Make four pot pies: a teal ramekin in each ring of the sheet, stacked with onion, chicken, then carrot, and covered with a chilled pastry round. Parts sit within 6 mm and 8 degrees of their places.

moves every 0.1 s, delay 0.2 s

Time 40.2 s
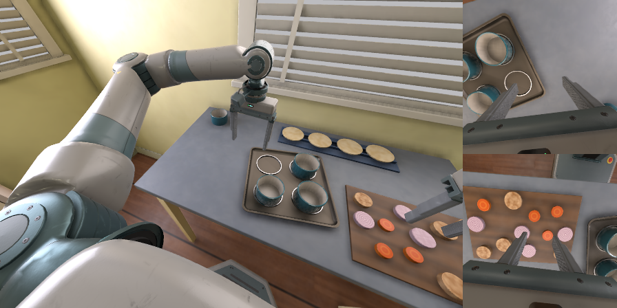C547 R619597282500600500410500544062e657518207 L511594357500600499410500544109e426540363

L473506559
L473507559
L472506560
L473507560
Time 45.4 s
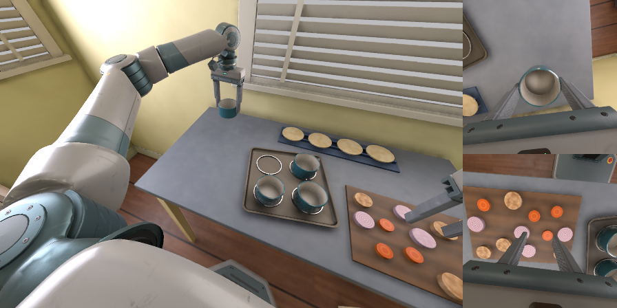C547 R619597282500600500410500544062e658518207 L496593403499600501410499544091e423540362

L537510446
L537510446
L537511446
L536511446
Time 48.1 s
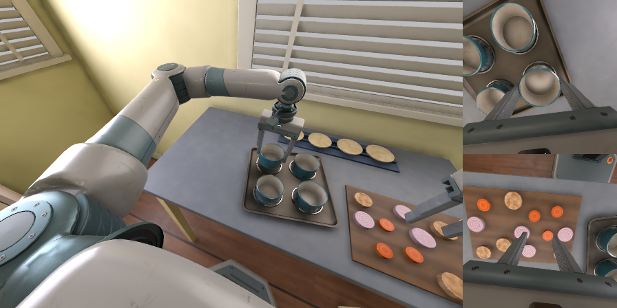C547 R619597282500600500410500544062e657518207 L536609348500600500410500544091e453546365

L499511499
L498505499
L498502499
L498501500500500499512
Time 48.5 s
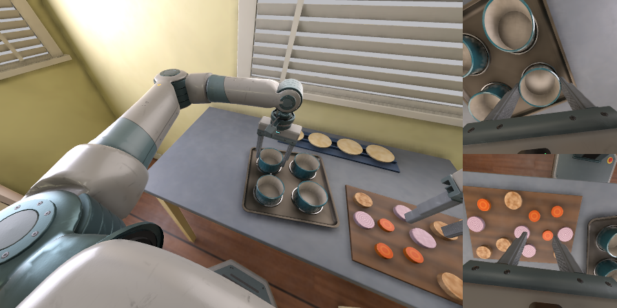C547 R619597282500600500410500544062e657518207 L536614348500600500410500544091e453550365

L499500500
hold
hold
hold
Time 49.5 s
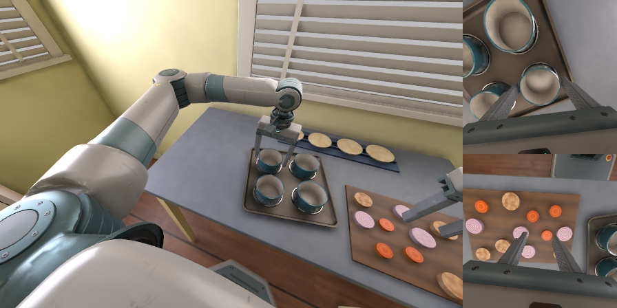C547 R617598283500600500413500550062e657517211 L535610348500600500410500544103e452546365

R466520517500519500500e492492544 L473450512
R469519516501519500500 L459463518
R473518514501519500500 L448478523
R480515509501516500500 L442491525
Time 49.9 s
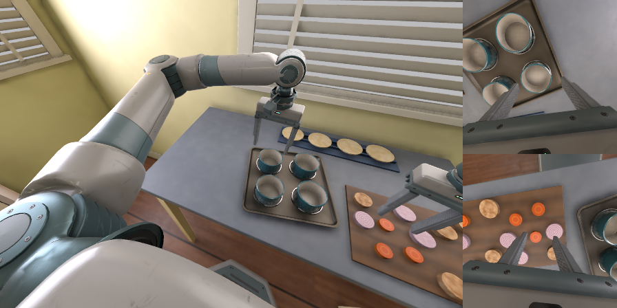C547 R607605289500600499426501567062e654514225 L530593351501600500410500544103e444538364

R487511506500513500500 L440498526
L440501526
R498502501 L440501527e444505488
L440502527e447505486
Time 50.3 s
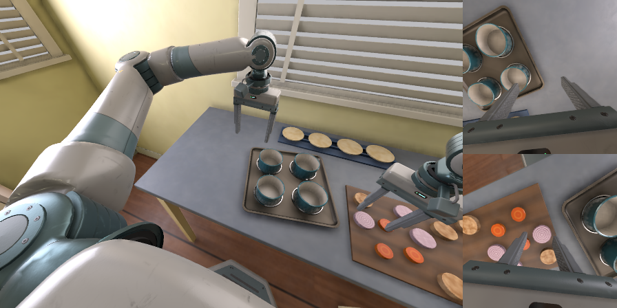C547 R601610292500600500439501579062e653515231 L513589358501600500410501544103e430538363

L441502526e450504484
L447503523e455506484
L454504520e463505485
L467504515
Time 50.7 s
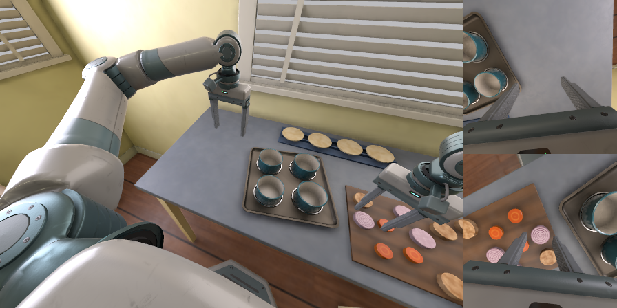C547 R600611292500600500441500581062e653515232 L490591368501600500410501544103e405541356

L478505509
L489504504
hold
hold
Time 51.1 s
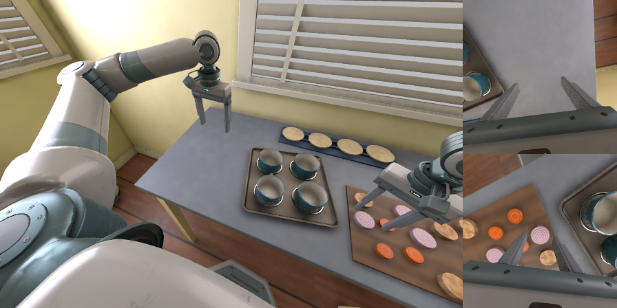C547 R600611292500600500441500581062e653515232 L479592373501600500410501544103e398542353

hold
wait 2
L501499499
L501499498
L501499498
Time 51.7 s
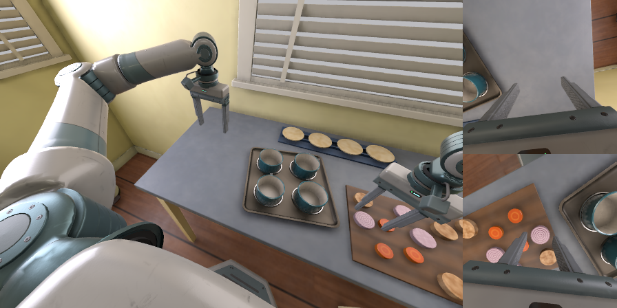C547 R600611292500600500441500581062e653515232 L479593374500600500410500544103e398542353

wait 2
L500499499
hold
R500501499
R499507499
R499514499
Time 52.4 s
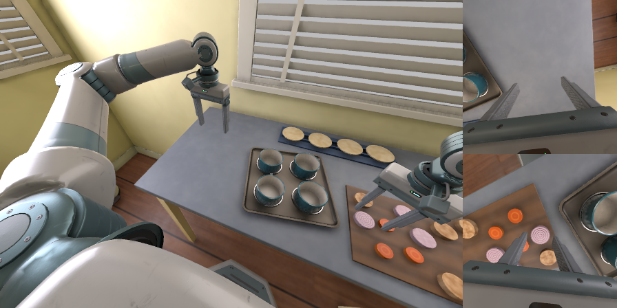C547 R600611292500600500441500581062e653515232 L479593373500600500410500544103e398542353

R499516499
R500515499
R500510499
R500506499
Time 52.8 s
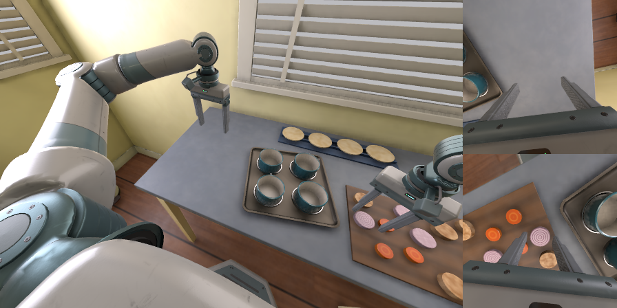C547 R600615292500600499441501581062e653517233 L479593374500600500410500544103e398542353

hold
hold
hold
R499499499501500500488
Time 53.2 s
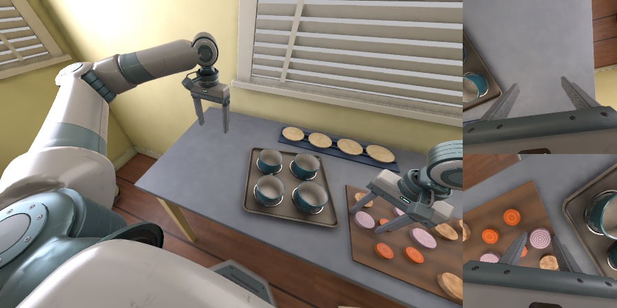C547 R600618292500600500441500581062e654519234 L479593373500600500410500544103e398542353

Re499498501
hold
hold
hold
hold
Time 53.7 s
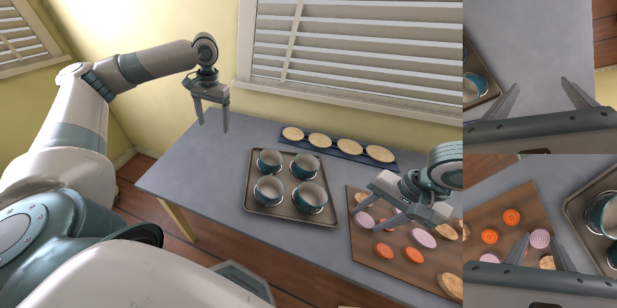C547 R600618292500600500441500581050e654518234 L479593373500600500410500544103e398542353

R500493499
R500482499
R499476500
R499481500
hold
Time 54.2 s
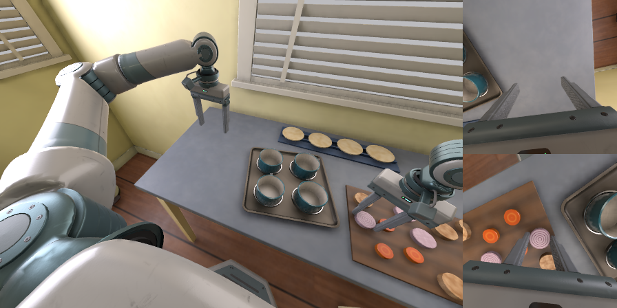C547 R600616292500600500441500581050e653517233 L479593373500600500410500544103e398542353

hold
hold
R498490501
R494480504
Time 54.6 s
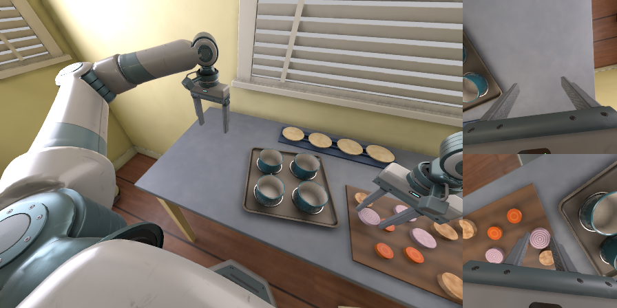C547 R600611293500600500441500581050e653515232 L479593374500600500410500544103e398542353

R484473513500500500500
R472474522e482479532
R462481532e475480548
R456488538e470483556
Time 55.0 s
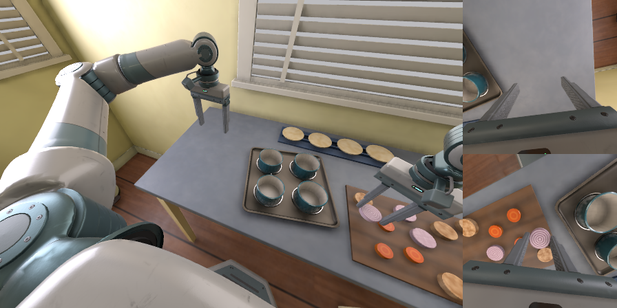C547 R597605295500600500441500581050e650511237 L479593374500600500410500544103e398542353

R453494541e467489559
R452496541e465493558
R453497541e464495555
R453497541e462497553
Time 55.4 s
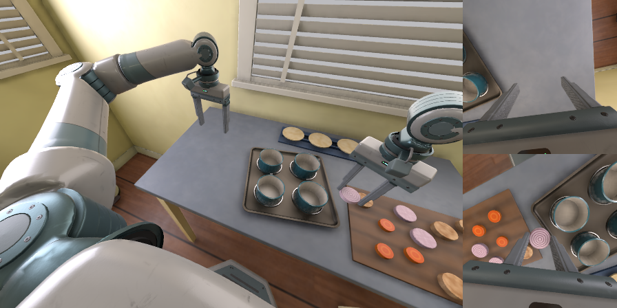C547 R582601308501600500441501581050e639505256 L479593373500600500410500544103e398542353

R453498541e460499550
R452498541e459502547
R452498541e458504545
R453497541e457505542
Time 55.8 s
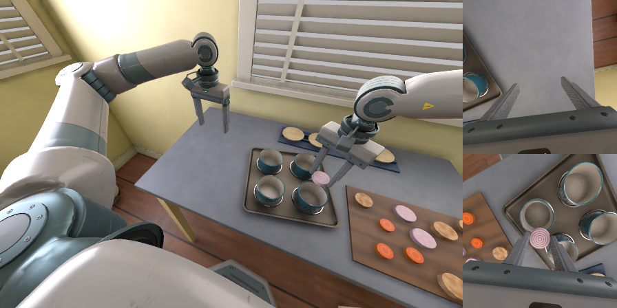C547 R566600322501600499441501581050e625504273 L479593373500600500410500544103e398542353

R453498540e455506540
R454499540
R458501536
R465505530
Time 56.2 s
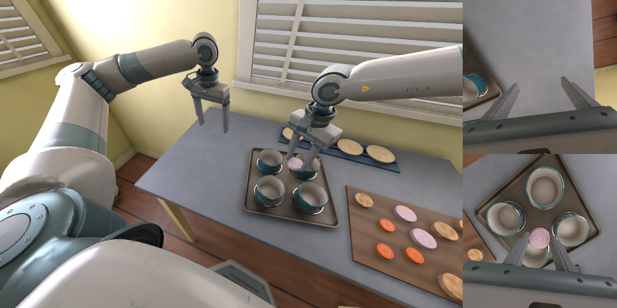C547 R551600335500600499441501581050e613505284 L479593373500600500410500544103e398542352

R476507521
R485509512
R493506505
R498503501
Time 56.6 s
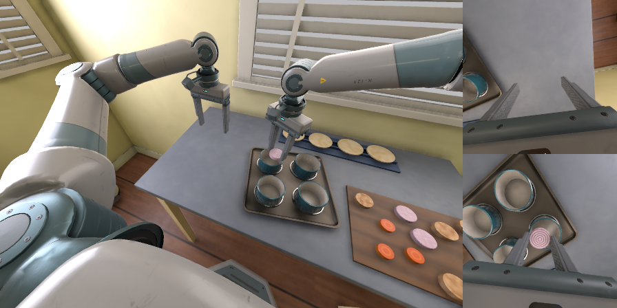C547 R538602347500600499441501581050e599509294 L479593373501600500410501544103e399542352

hold
hold
hold
hold
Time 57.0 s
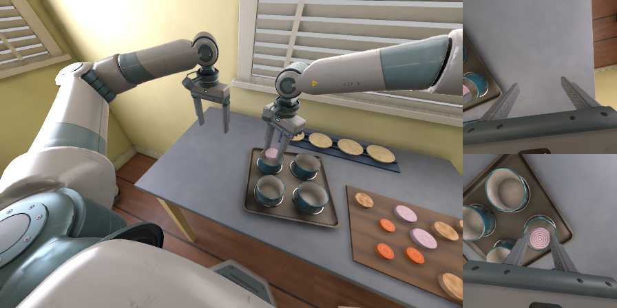C547 R536603348500600500441500581050e599510295 L479593373501600500410501544103e398542352

hold
R501499498
hold
hold
R501499498
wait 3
R500507499
R500515499
R500524499
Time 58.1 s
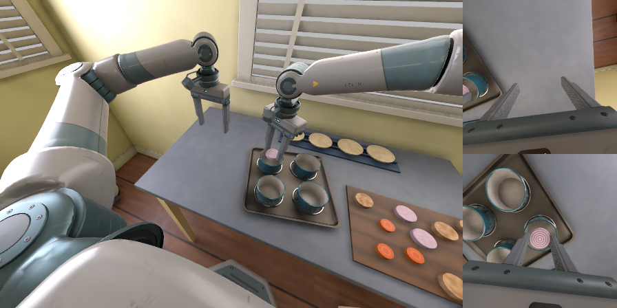C547 R537603348500600500441500581050e599510295 L479593373501600500410501544103e398542352

R500528498e498516507
R501525498e498514506
R500519498e498511505
R500511499e498508504
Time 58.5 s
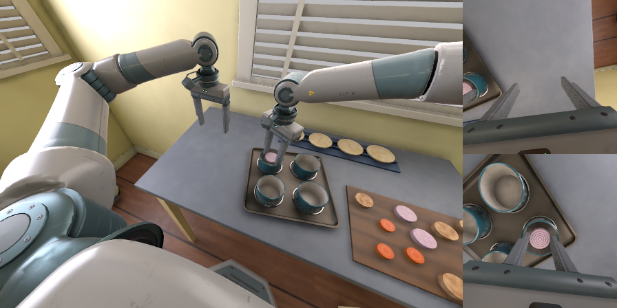C547 R536611348500600500441500581050e598515297 L479593373501600500410501544103e398542352

R500506499
R501502499
R501501499500500500504
hold
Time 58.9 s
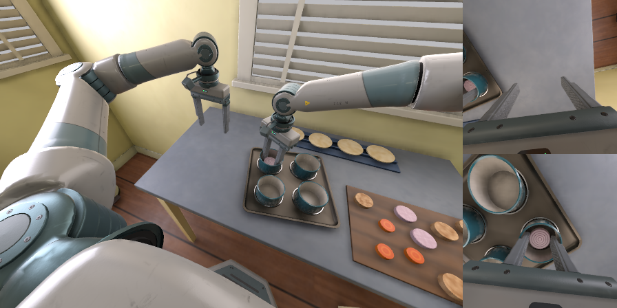C547 R536616348500600500441500581050e598517298 L479593373501600500410501544103e398542352

R501499499500500500497
hold
hold
hold
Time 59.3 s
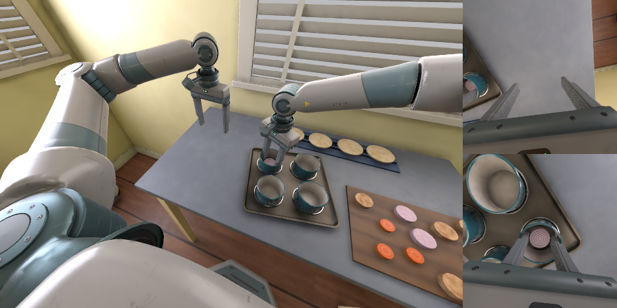C547 R537616348500600500441500581051e598517298 L479593373501600500410501544103e398542352

R500499498
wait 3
R500488499
R501475499
R501458499
R504447497
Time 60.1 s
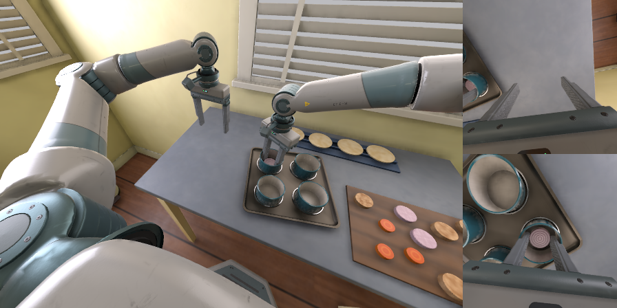C547 R536615347500600500441500581051e598515297 L479593373501600500410501544103e398542352

R512442492e510471482
R524445486500500500511e519470475
R539462478e532479470
R551481472e542490467
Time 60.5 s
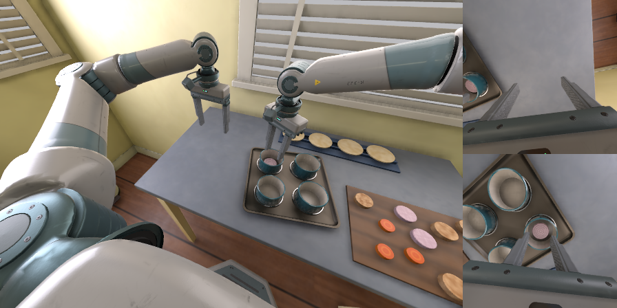C547 R539597347500600500441500581051e602505291 L479593373501600500410501544103e399542352

R558499468e548500465
R561508467e549506464
R561512467e548509462
R560513467e546512461
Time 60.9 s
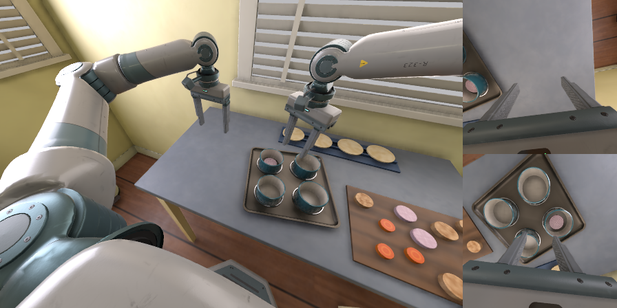C547 R553590339500600501441499581062e613502282 L479593373501600500410501544103e398542353

R560513467e543512459
R560514467e541514457
R561513467e539515455
R561513467e537516453
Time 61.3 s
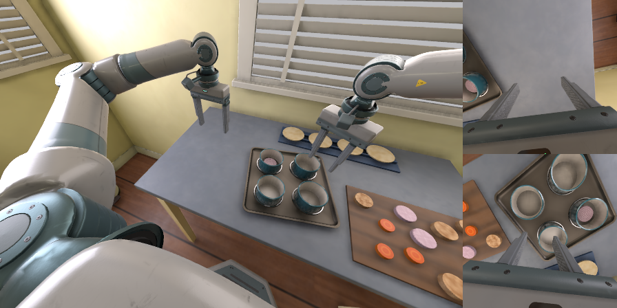C547 R577596327500600501441499581062e634506264 L479593373501600500410501544103e398542352

R561513467e534517452
R560514467e531518451
R560513467e527519452
R560513467e525519450
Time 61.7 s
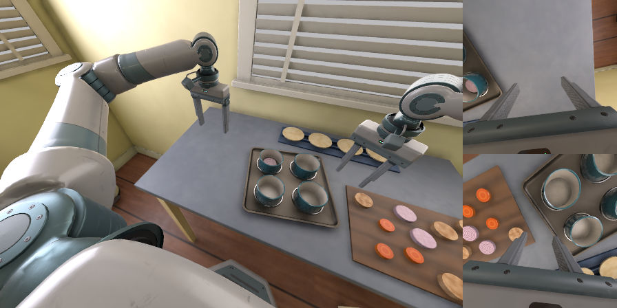C547 R598600317500600501441499581062e647512247 L479593373501600500410501544103e398542353

R561513467e522520450
R559514468e518519453
R554513471
R545512475
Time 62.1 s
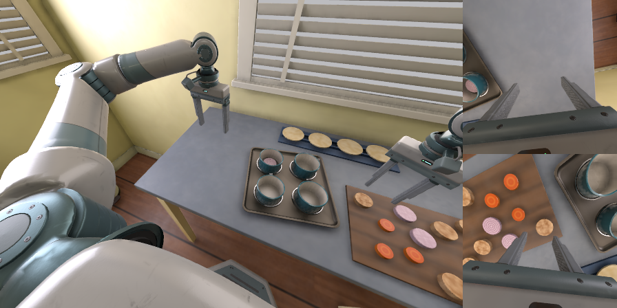C547 R616605308500600500441499581062e653517233 L479593373501600500410501544103e398542353

R533511481
R521510487
R511507493
hold
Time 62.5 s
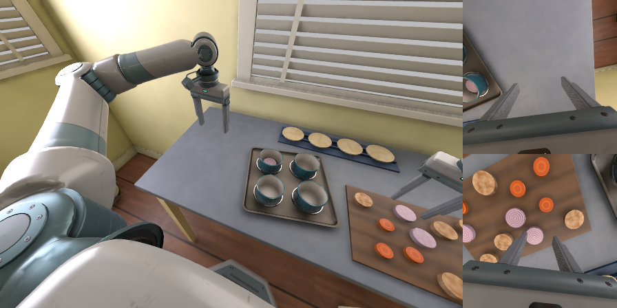C547 R633609299500600500441499581062e658523220 L479593374500600500410500544103e398542353

hold
hold
hold
hold
R498499500
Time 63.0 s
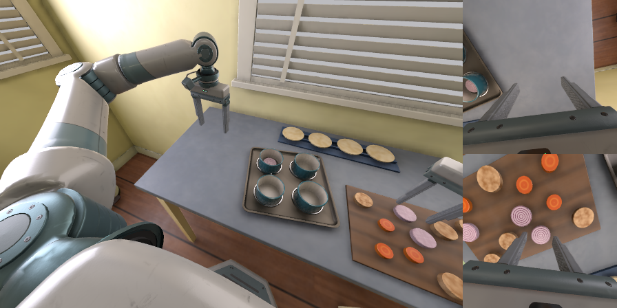C547 R636611298500600500441500581062e658524218 L479593374500600500410500544103e398542353

hold
hold
R499499500
hold
hold
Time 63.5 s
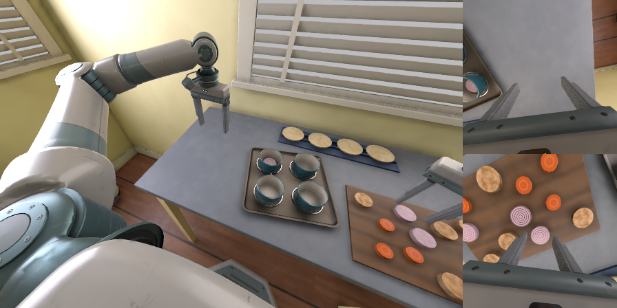C547 R635611298500600500441500581062e658524218 L479593374500600500410500544103e398542353

R499506499
R499513500
R499516500
R500514500
R500509499
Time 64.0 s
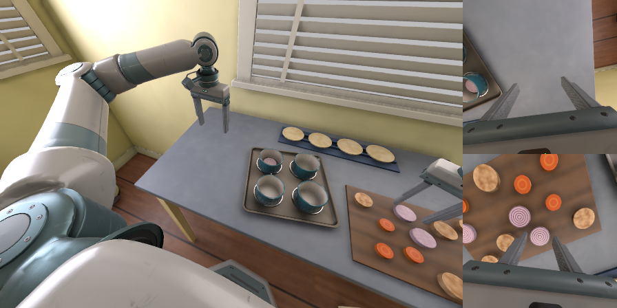C547 R635615298500600500441500581062e659526219 L479593374500600500410500544103e398542353

R500505499e499499505
hold
R499500499
R499500499
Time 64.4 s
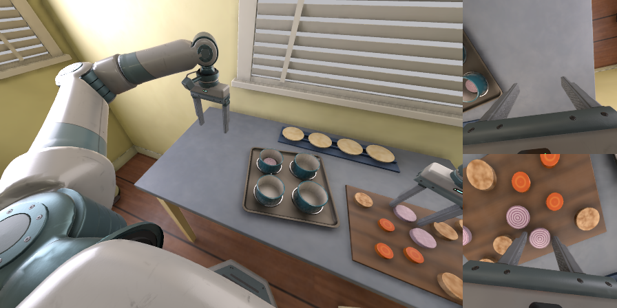C547 R635617298500600500441500581062e659526220 L479593373500600500410500544103e398542353

hold
hold
R500499499500500500488
hold
hold
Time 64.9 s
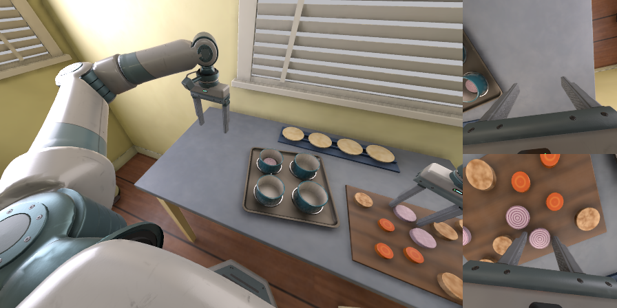C547 R635618298500600500441500581060e659526220 L479593373500600500410500544103e398542353

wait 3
R499493499
R499482499
R497467500
R493454500
